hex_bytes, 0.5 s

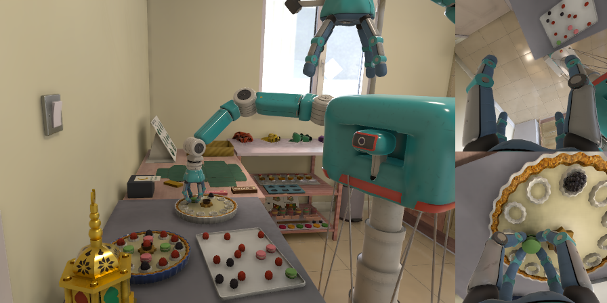R -124 461 1201, 0 100 0, 62 0 -79, 26, tips 0 -19 123, 20 0 123, 0 20 123, -20 0 123. L 190 -24 544, 0 100 0, -48 0 88, 126, tips 0 73 123, 73 0 123, 0 -73 123, -73 0 123. Base. Camera 1272, 1 21 98, 100 -2 0

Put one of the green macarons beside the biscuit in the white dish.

80080085C800800800E988007E880581F80080E8008268127DC800811800800800800800800000800800800800800800800800800800800800800800800
